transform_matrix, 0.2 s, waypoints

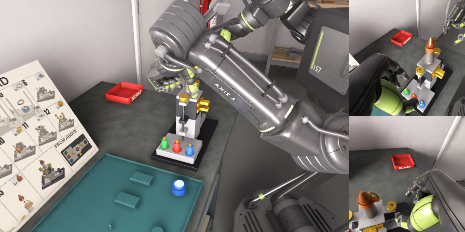R 423 -95 245, 42 21 -88, 44 -90 0, 23, tips 15 21 124, 15 73 126, 6 44 74, -10 40 66, -21 39 60. L 525 90 249, -42 -22 -88, -47 88 0, 23, tips 15 -21 124, 15 -73 126, 6 -44 74, -10 -40 66, -21 -39 60. Base. Camera 632 605 507, -13 -84 -53, -99 15 1
right matrix: 0.795 0.439 0.419 0.423 0.386 -0.899 0.210 -0.095 0.469 -0.005 -0.883 0.245; gripper: 0.023; thumb: 0.015 0.021 0.124; index: 0.015 0.073 0.126; middle: 0.006 0.044 0.074; ring: -0.010 0.040 0.066; little: -0.021 0.039 0.060
left matrix: -0.779 -0.469 -0.417 0.525 -0.413 0.883 -0.223 0.090 0.473 -0.002 -0.881 0.249; gripper: 0.023; thumb: 0.015 -0.021 0.124; index: 0.015 -0.073 0.126; middle: 0.006 -0.044 0.074; ring: -0.010 -0.040 0.066; little: -0.021 -0.039 0.060
base: 0.000 0.000 0.000

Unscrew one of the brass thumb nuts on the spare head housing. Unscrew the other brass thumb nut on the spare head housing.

right matrix: 0.836 0.326 0.441 0.449 0.286 -0.945 0.157 -0.090 0.468 -0.005 -0.884 0.228; index: 0.015 0.073 0.125
left matrix: -0.814 -0.382 -0.438 0.520 -0.336 0.924 -0.182 0.045 0.474 -0.001 -0.881 0.246; index: 0.015 -0.073 0.125; little: -0.021 -0.039 0.059
